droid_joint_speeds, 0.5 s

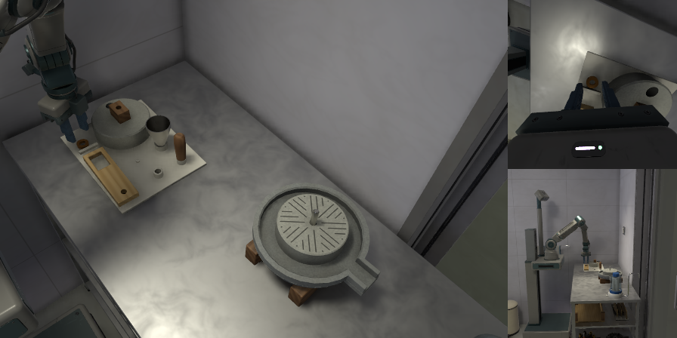R joints -6 49 40 116 -54 37 -33, 420 269 53, 0 -2 -100, 90 43 -1, 36. Torso joints 587. Base. Camera 235 -525 807, 45 46 -77, 76 -64 6

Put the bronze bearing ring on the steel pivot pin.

[-0.02, 0.04, -0.04, 0.00, -0.06, -0.06, 0.01, 0.68, 0.000, 0.000, 0.000, 0.000]
